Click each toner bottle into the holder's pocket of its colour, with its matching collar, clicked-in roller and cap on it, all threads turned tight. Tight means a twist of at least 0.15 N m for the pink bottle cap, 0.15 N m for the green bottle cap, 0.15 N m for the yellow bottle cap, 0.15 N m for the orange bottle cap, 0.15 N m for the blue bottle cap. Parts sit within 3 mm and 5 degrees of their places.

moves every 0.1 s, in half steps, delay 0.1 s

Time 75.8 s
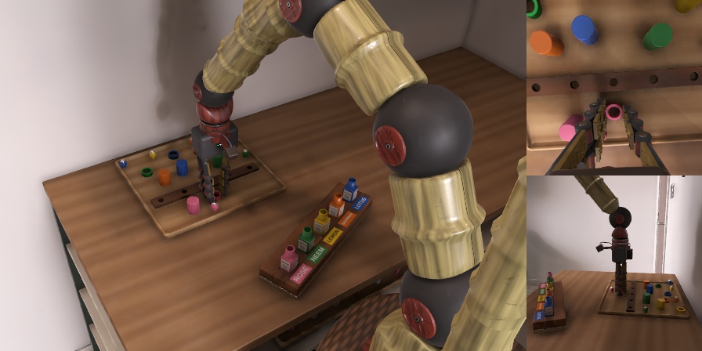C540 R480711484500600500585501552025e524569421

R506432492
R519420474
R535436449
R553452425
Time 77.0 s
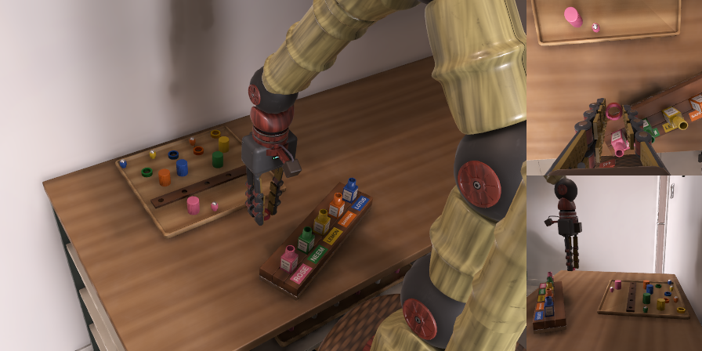C540 R510686442499600501585501553025e551540382

R551500430
R535512456
R518518479
R506514492
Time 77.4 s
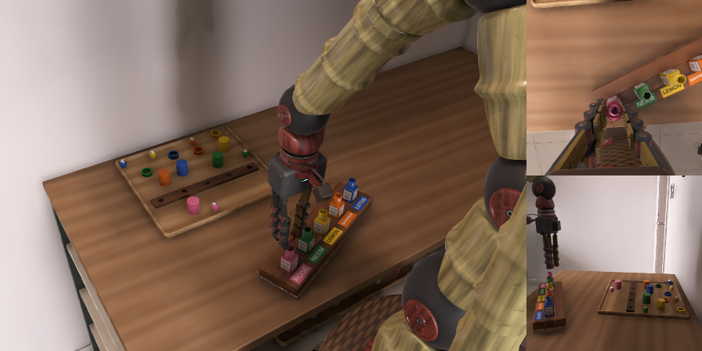C540 R521686427499600500585501552025e558537371

hold
hold
hold
hold
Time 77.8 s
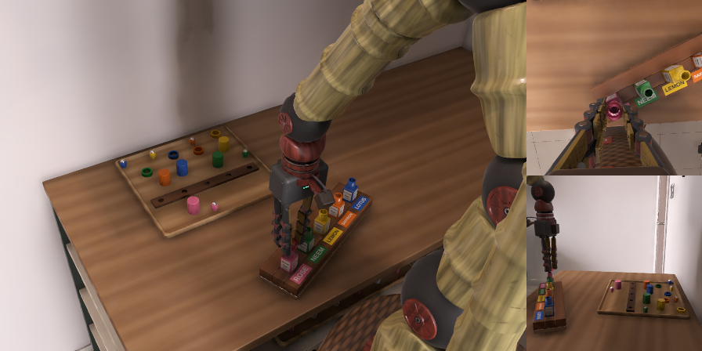C540 R521688426500600500585501552025e558537372

hold
R502498501
hold
hold
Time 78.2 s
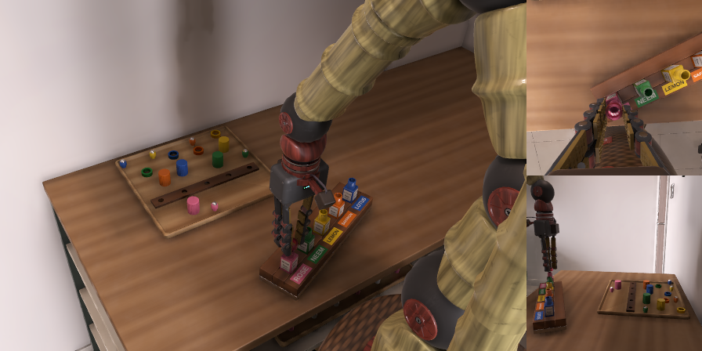C540 R521688426500600500585501552025e558537372

hold
R503500500
R503504497
R503508497
R501508498
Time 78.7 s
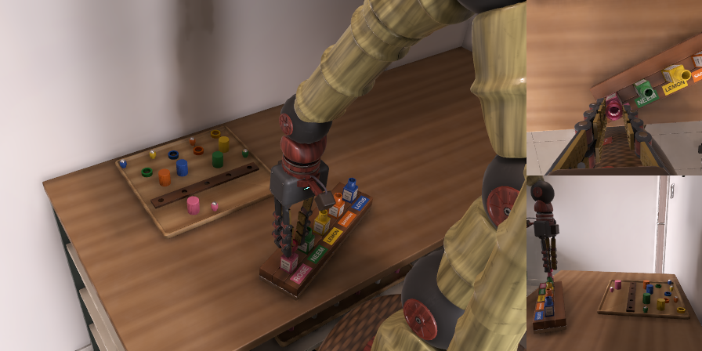C540 R521689426500600500585501552025e557537372

R503508500
R503508500
R503508500
R503508500
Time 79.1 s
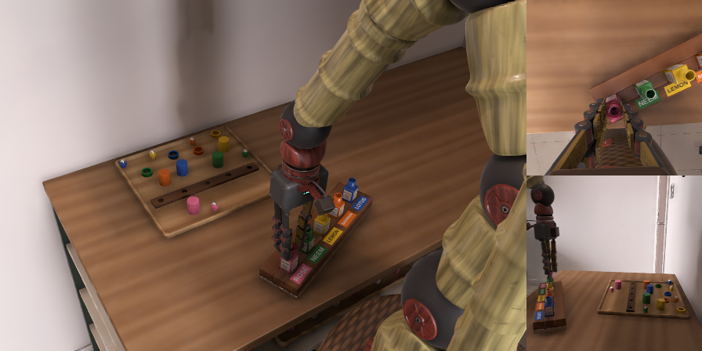C540 R521691426499600500585501552025e556538374

R503508500
R503510500
R503510500
R503510500
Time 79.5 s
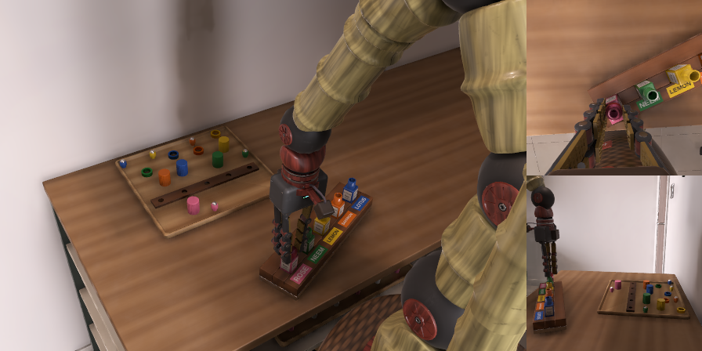C540 R521694426499600500585501552025e555539376

hold
R503500500
R503498500
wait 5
R503498500501500498510
hold
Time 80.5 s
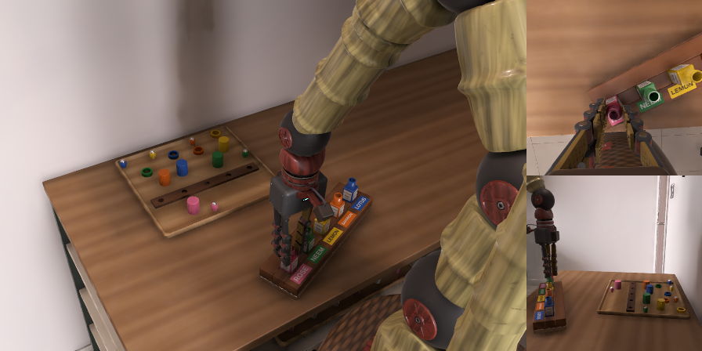C540 R521695426499600500585501552025e554539377

hold
hold
hold
hold
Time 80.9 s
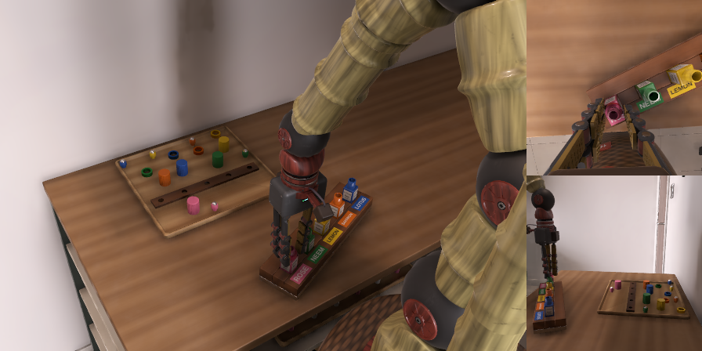C540 R521695426500600500585500553034e554539377

hold
hold
R499466502500498500500
R491438508500496500500
R468444528500494500500
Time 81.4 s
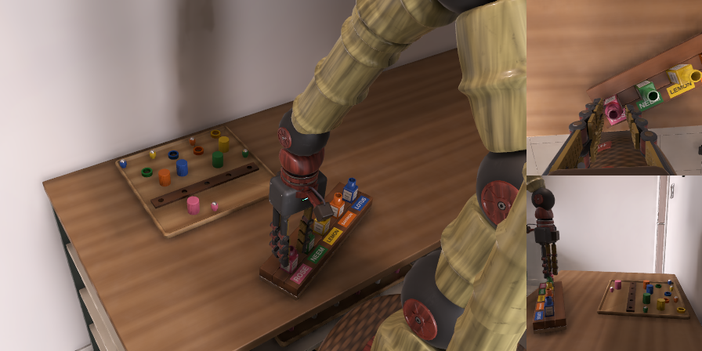C540 R521693427500600500585500553035e555539375

R443472552500490500500
R418494575499488502500
R406506586499486502500
R408510587500486500500
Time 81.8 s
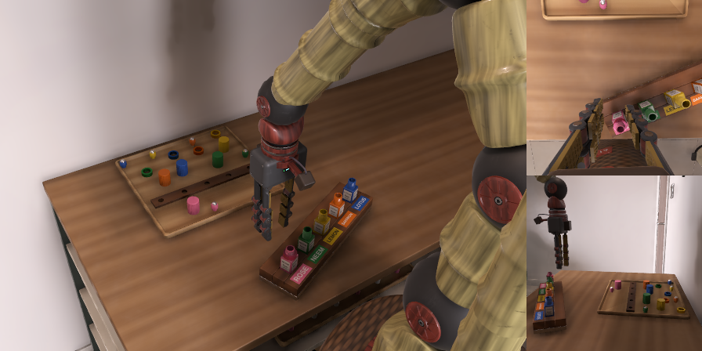C540 R509685437500600500581500558035e551539380

R408512584502488501500
R408512584502488501500
R406514586502488501500
R404514586503488503500
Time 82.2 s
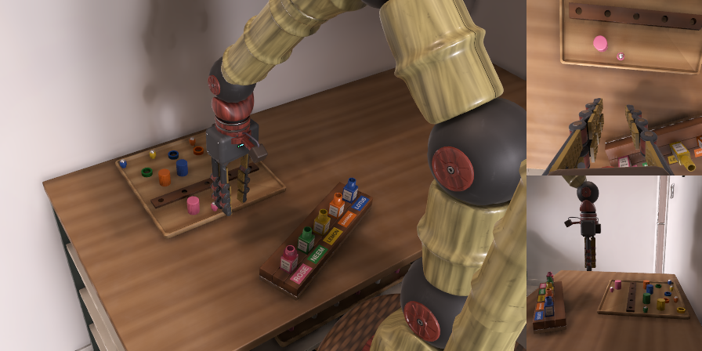C540 R489688456501600499575500566035e536547396

R404514586502486504500
R405514587500486503500
R405514587502488501500
R405514587503488503500
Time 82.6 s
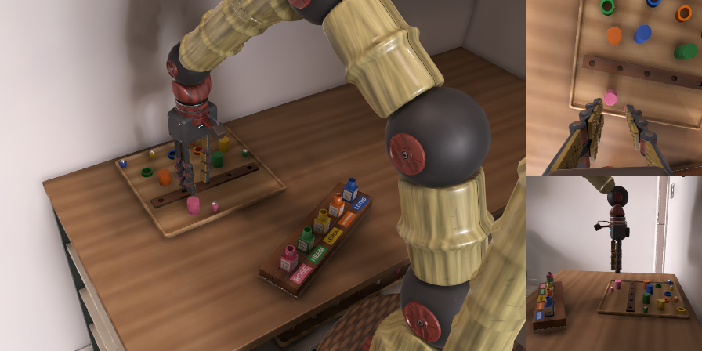C540 R465693477501600499568500574035e519564414

R404512586503488503500
R408512584503486503500
R413516578503488503500
R434528559503490503500
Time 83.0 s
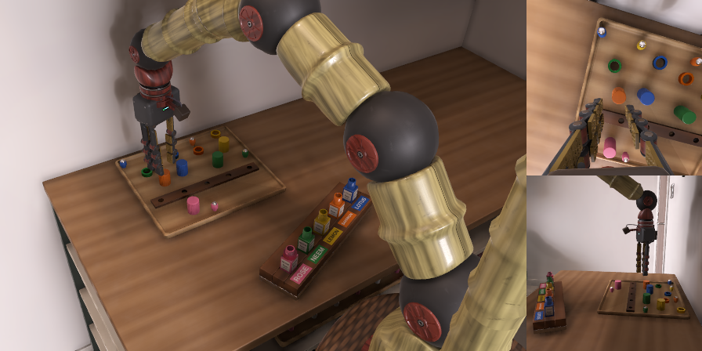C540 R445696495501600499560500580035e506583426

R459540539503492503500
R482540519
R496530505500498503500
R501514498
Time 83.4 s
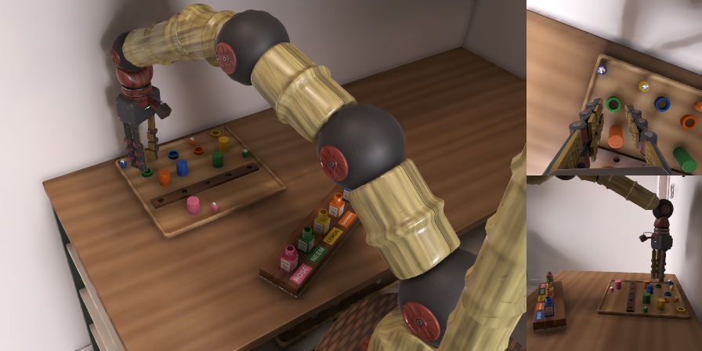C540 R437704503501600500557500582035e502593430

R504504498502500501500
hold
hold
R500506497
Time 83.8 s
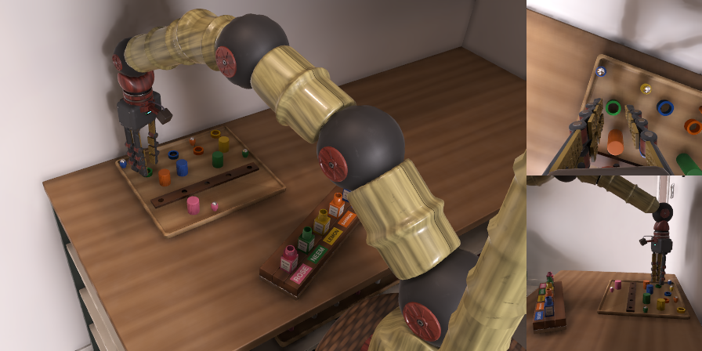C540 R437707503500600500556500583035e502594431

R500514494
R501516496
R501508498
R503504497
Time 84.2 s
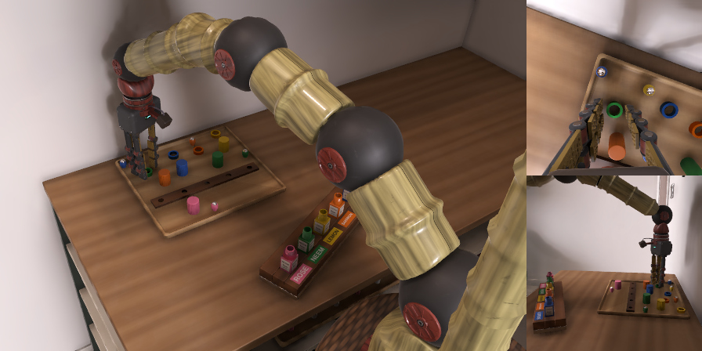C540 R436709502500600500556500583035e501596431

R503502497
hold
hold
R501496498500500500486
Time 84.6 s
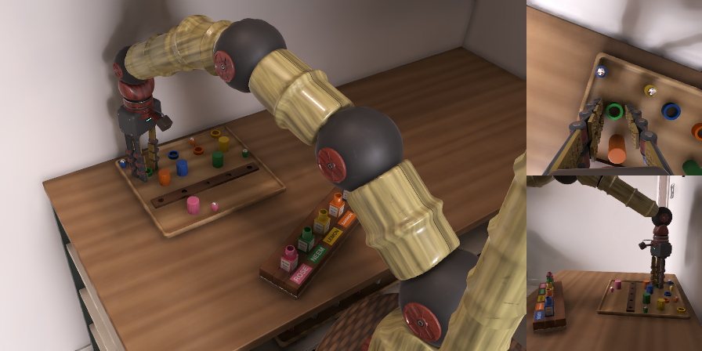C540 R437711502500600500556500583035e501596431

hold
hold
hold
hold
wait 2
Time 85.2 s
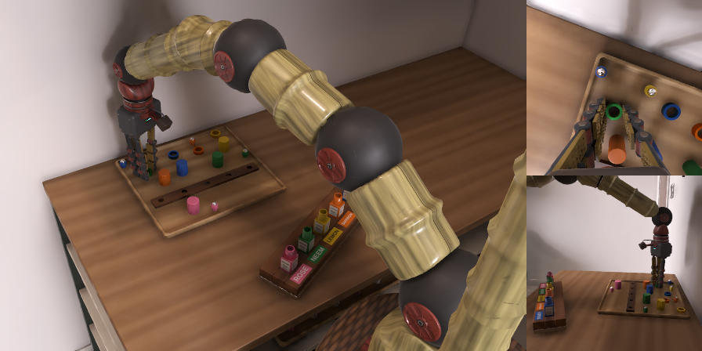C540 R436711502500600500556500583026e501596431

hold
R501496498500500500495
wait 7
R503496497
hold
hold
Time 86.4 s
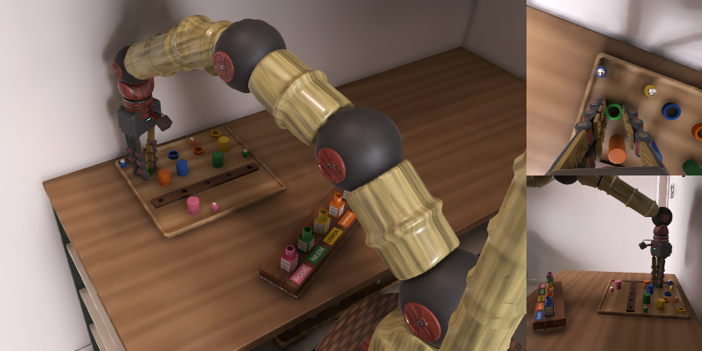C540 R437711502500600500556500583025e501596431

hold
R501462498
R505430497
R521420484
R544440469
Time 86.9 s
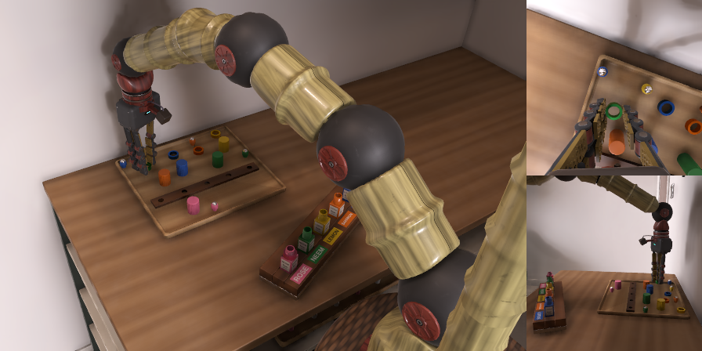C540 R437702502500600500556500583025e504588428

R573458451
R595474437
R608480429
R608480429
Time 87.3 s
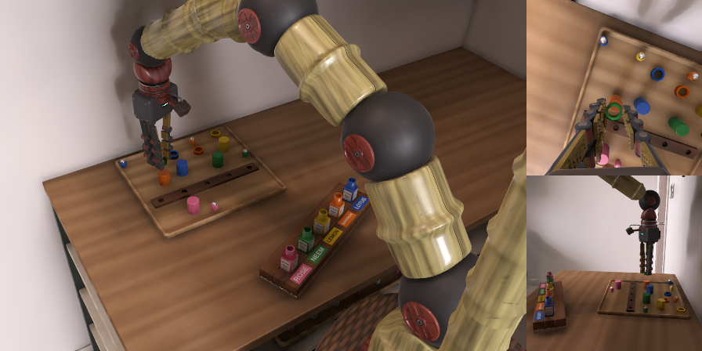C540 R454694491499600501556500583025e516570419

R608480429
R608482429
R608480429
R608480429
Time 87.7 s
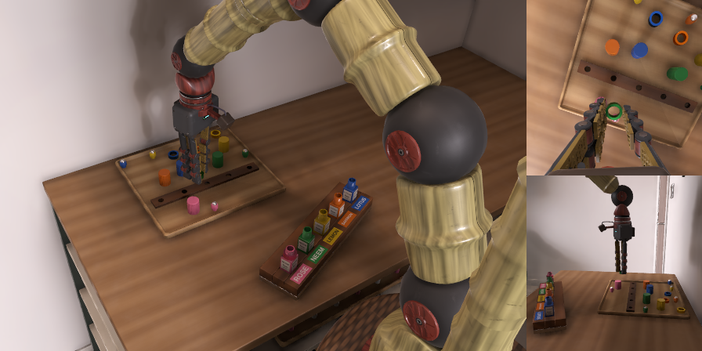C540 R476691475499600500556500583025e530555407

R608480429
R608480429
R608480429
R606482430
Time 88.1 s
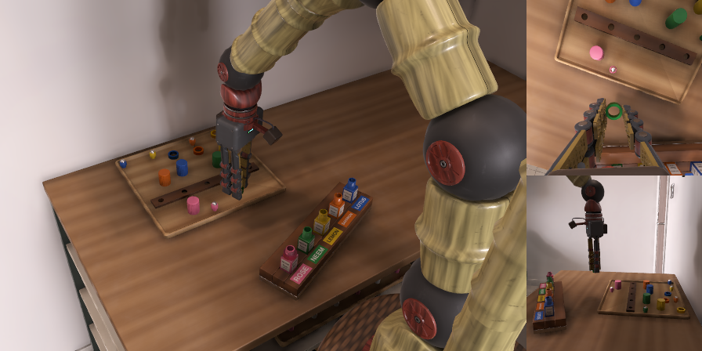C540 R499687460499600500556500583025e544545394

R605482429
R602484432
R590490440
R574498453
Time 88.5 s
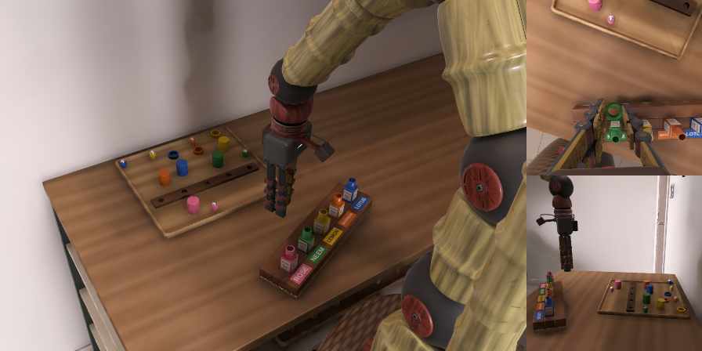C540 R519684447499600500556500583025e554540382

R549510470500500497500
R526520485
R510514495
hold
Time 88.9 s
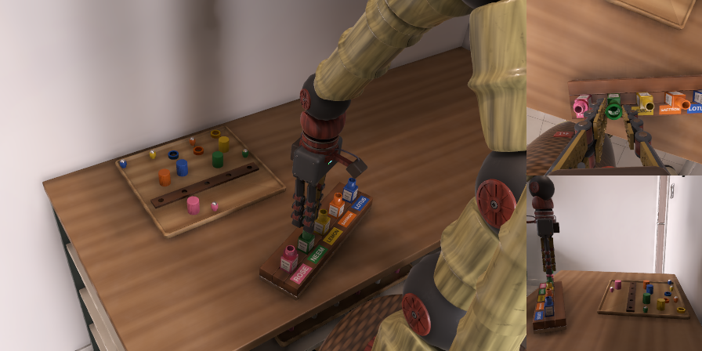C540 R530686440500600500556500583025e559539377

hold
R503496497
R503498497
R503502497
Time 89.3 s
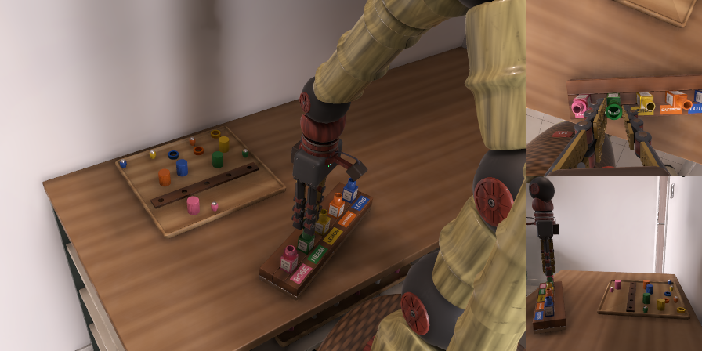C540 R530687439500600500556500583025e559539377

R503506497
R501508498
R501510498
R501510498
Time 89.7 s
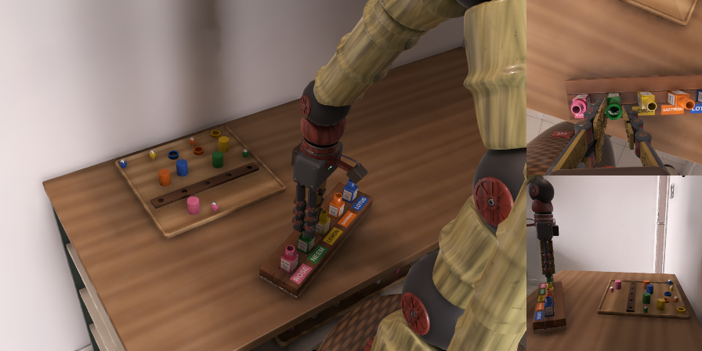C540 R530689439500600500556500583025e558539378

R501508498
R503508497
R503508497
R503510497
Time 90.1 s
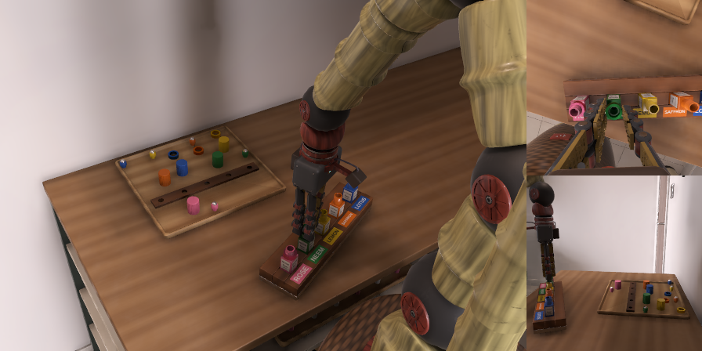C540 R530691439500600500556500583025e557540380

R503510497
R503510497
R503508497
R503506497
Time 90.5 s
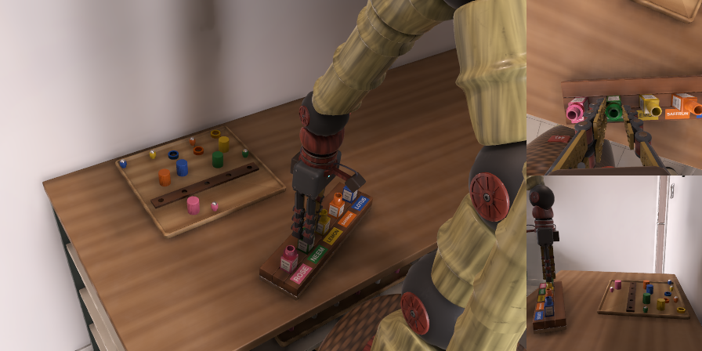C540 R530694439500600500556500583025e557541382

hold
hold
R503500497500500500510
hold
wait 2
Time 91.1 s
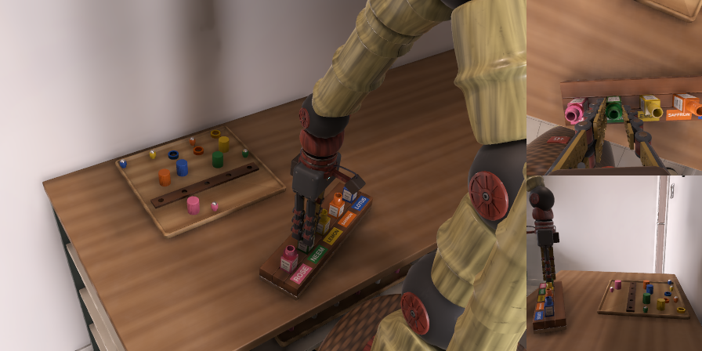C540 R530694439500600500556500583025e556541382

hold
hold
hold
hold
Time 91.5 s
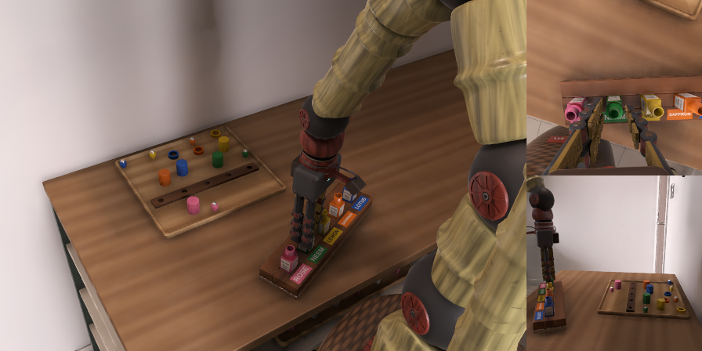C540 R530695439500600500556500583035e556541383

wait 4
R500498500
hold
hold
R500492500
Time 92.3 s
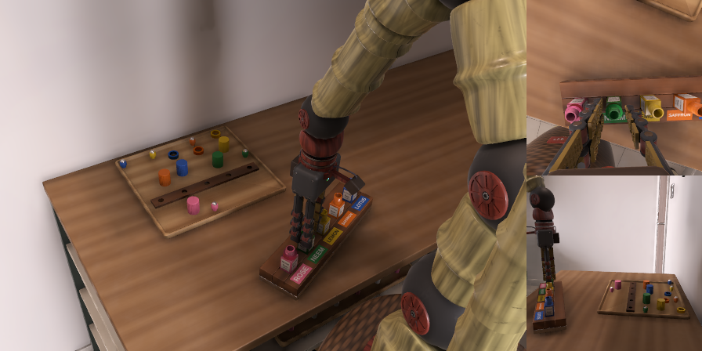C540 R530695439500600500556500583035e556541383

R499466502
R494442508
R474448528
R448470553500498500500
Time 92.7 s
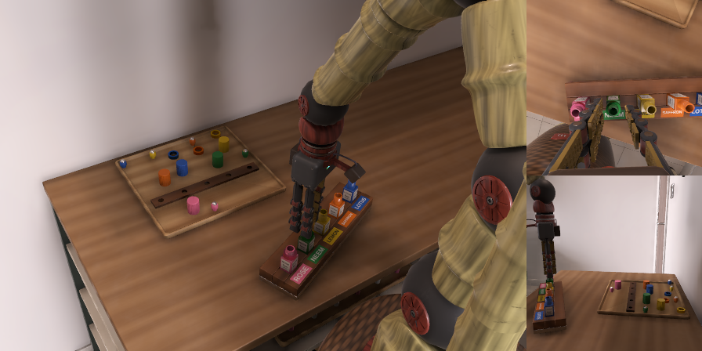C540 R529687441500600501556500583035e558539379

R425492576
R414504590
R411512593499498502500
R413514591
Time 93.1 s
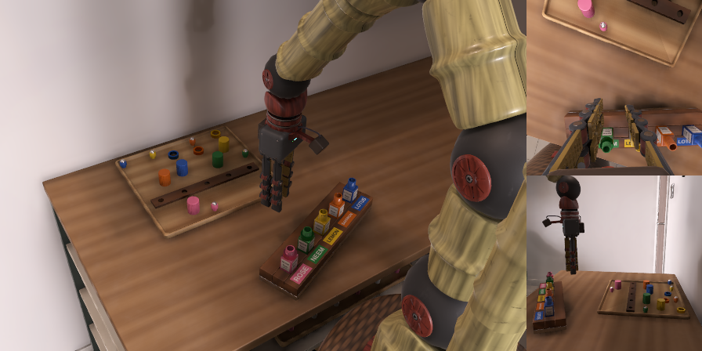C540 R512686458501600500555500583035e550543390

R412514588502498501500
R411514590
R410514591
R410514591503498503500
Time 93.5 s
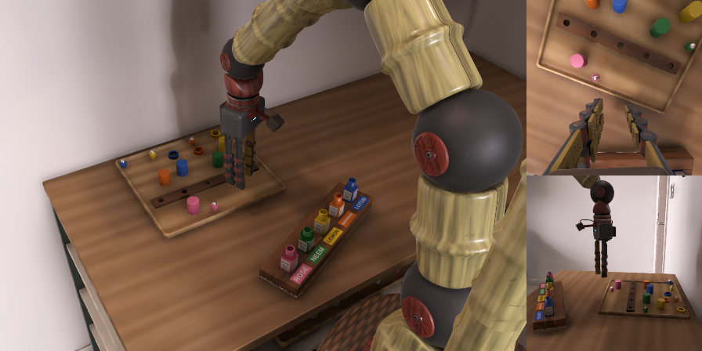C540 R493690478501600499554500584035e537553407

R410514591
R411514593
R410514591502498501500
R410514591
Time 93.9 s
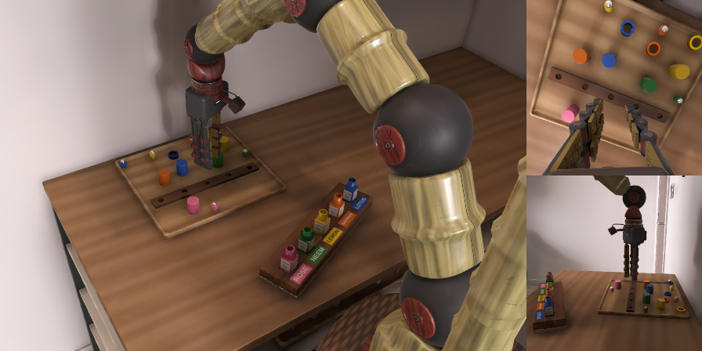C540 R471694500501600499553500585035e522571425

R414516587
R419516583503498503500
R436526566
R453538547
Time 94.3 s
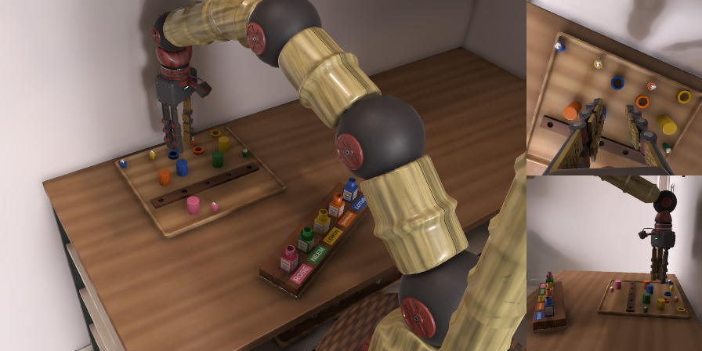C540 R454699518501600499552500585035e511593437

R475542523
R492532509
R502516501
hold
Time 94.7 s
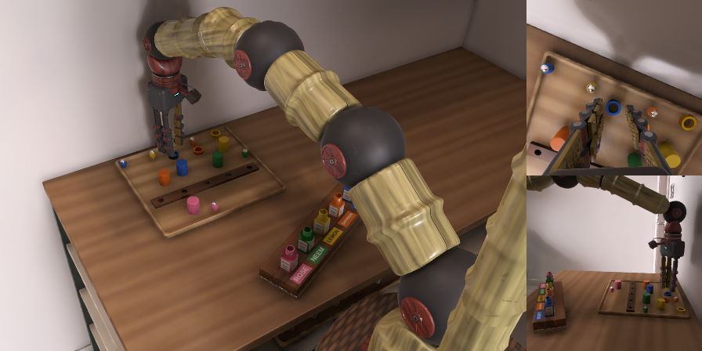C540 R450706521501600500552500585035e508601440

hold
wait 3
R501496496
hold
R501494496
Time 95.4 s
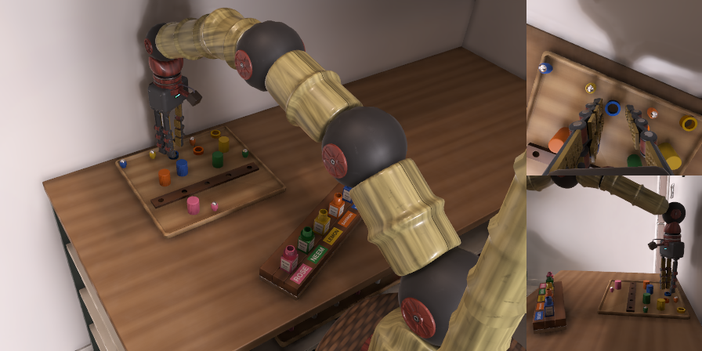C540 R450707521500600500552500585035e509601440

hold
hold
hold
R500508494
R501516493
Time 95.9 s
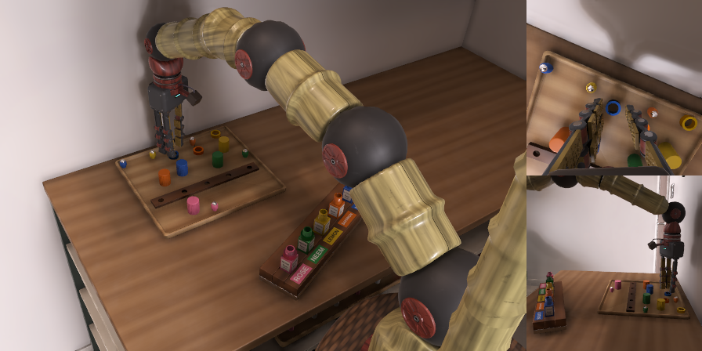C540 R450706521500600500552500585035e509601440

R501518493
R501508496
R501504496
R503502497
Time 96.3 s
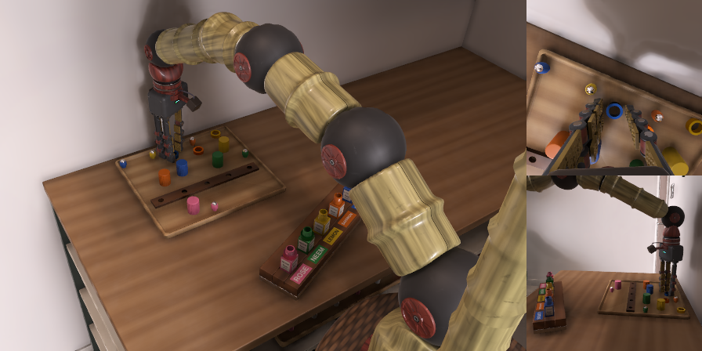C540 R450710520500600500552500585035e508602440

hold
hold
R500496497500500500486
hold
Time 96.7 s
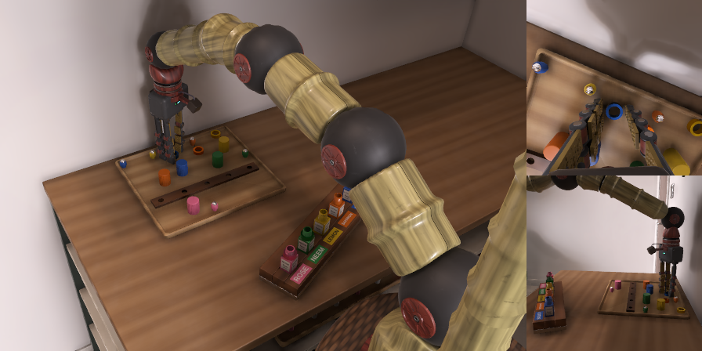C540 R450711520500600500552500585035e508603440

hold
hold
R503496497
hold
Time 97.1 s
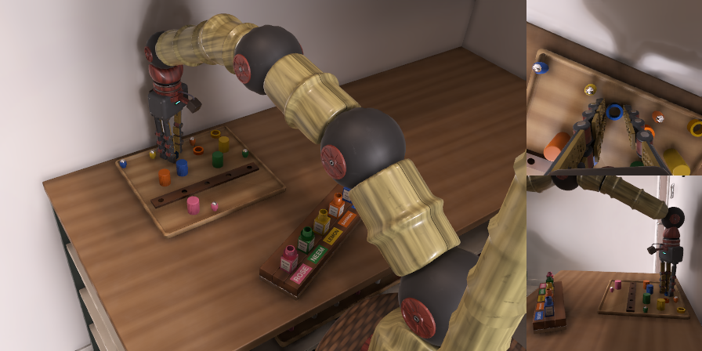C540 R450711520500600500552500585026e508603440

hold
hold
R501496496500500500495
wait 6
R503462497
R507430495
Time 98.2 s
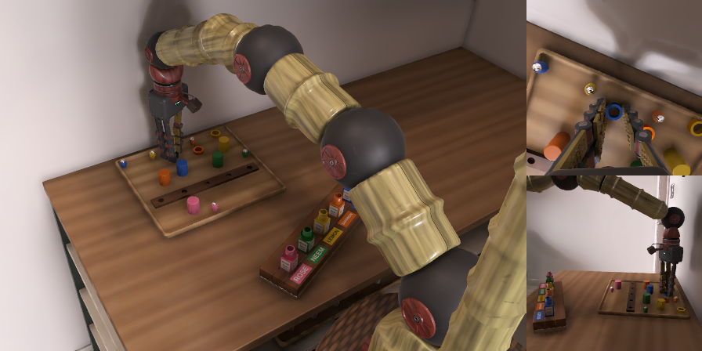C540 R450711520500600500552500585025e508601440

R529420488
R558440475
R588458464
R608470455
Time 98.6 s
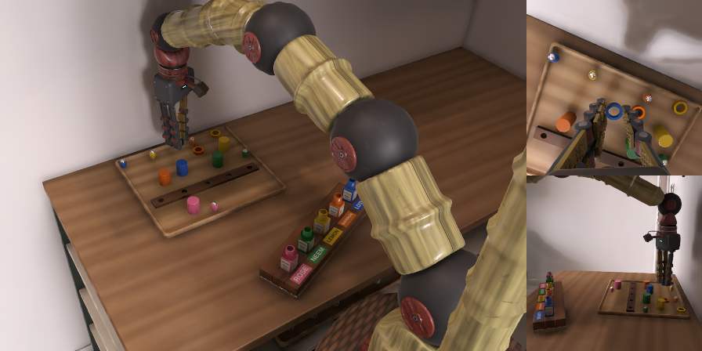C540 R456698518500600500552500585025e513590437

R619478452
R619480452
R619480452
R619480452
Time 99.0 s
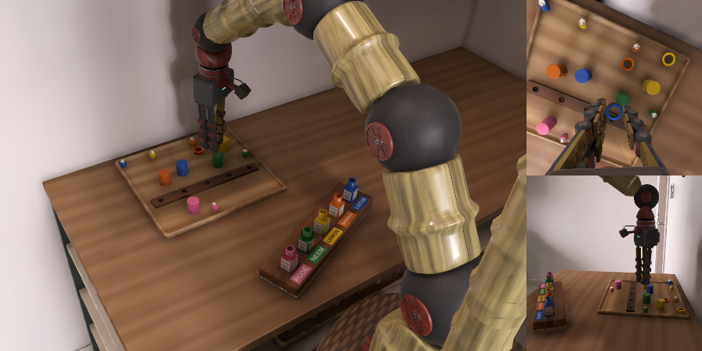C540 R481693509499600501552500585025e527571428

R618480453
R618480453
R621480453
R621480453
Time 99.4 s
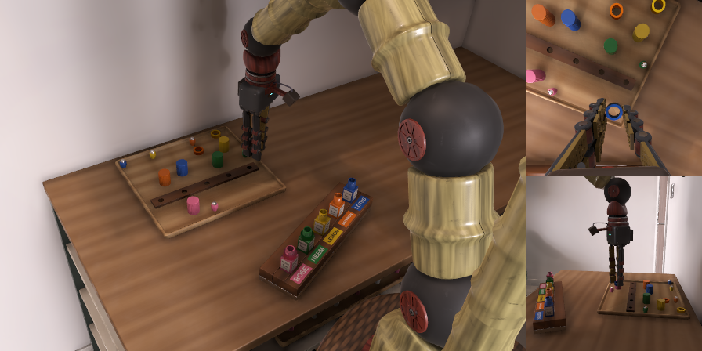C540 R506689499499600500552500585025e541559420

R619480452
R618478453
R618480453
R616484456
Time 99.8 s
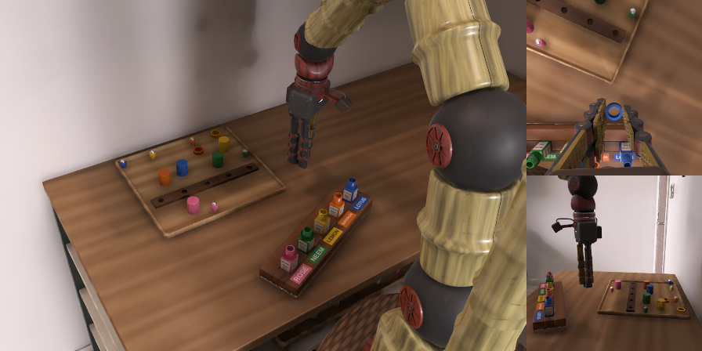C540 R532686489499600500552500585025e554550410

R600490462
R582498468e529486485
R552510479
R527518489
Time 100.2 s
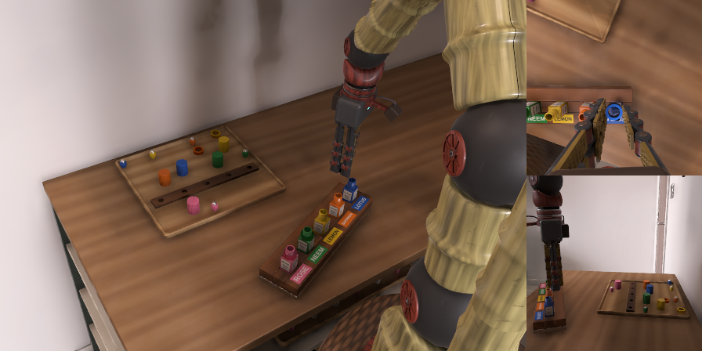C540 R554684480499600500552501585025e563546402

R511516493
hold
hold
hold
